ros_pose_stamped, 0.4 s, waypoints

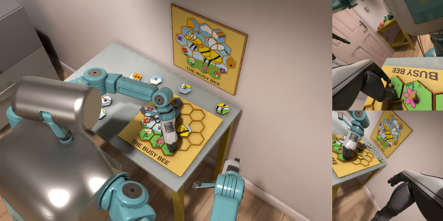R 379 -403 192, 0 0 -100, 97 26 0, 96, tips 15 -12 123, 21 106 124, 4 106 125. L 435 -116 42, 0 0 -100, 57 82 0, 8, tips 15 -30 124, 16 -63 126, 7 -43 65. Base. Camera -13 -525 1104, 44 40 -80, 62 -78 -5
right_pose: {position: {x: 0.3793, y: -0.4034, z: 0.1921}, orientation: {x: 0.610, y: 0.793, z: 0.002, w: 0.000}}
right_gripper: {position: 0.0960}
right_thumb: {thumb_x: 0.0150, thumb_y: -0.0120, thumb_z: 0.1231}
right_index: {index_x: 0.0212, index_y: 0.1056, index_z: 0.1242}
right_middle: {middle_x: 0.0040, middle_y: 0.1063, middle_z: 0.1253}
left_pose: {position: {x: 0.4353, y: -0.1163, z: 0.0415}, orientation: {x: 0.298, y: 0.955, z: 0.001, w: 0.001}}
left_gripper: {position: 0.0080}
left_thumb: {thumb_x: 0.0155, thumb_y: -0.0301, thumb_z: 0.1245}
left_index: {index_x: 0.0158, index_y: -0.0634, index_z: 0.1256}
left_middle: {middle_x: 0.0067, middle_y: -0.0430, middle_z: 0.0654}
base: {forward: 0.0000, left: 0.0000, turn_left: 0.000}

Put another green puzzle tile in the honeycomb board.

right_pose: {position: {x: 0.3793, y: -0.4037, z: 0.1922}, orientation: {x: 0.614, y: 0.789, z: 0.001, w: -0.002}}
left_pose: {position: {x: 0.4351, y: -0.1158, z: 0.0523}, orientation: {x: 0.292, y: 0.956, z: 0.001, w: -0.001}}
left_gripper: {position: 0.0131}
left_thumb: {thumb_x: 0.0155, thumb_y: -0.0277, thumb_z: 0.1245}
left_index: {index_x: 0.0153, index_y: -0.0659, index_z: 0.1256}
left_middle: {middle_x: 0.0057, middle_y: -0.0443, middle_z: 0.0723}
base: {forward: -0.0001, left: -0.0001, turn_left: 0.000}
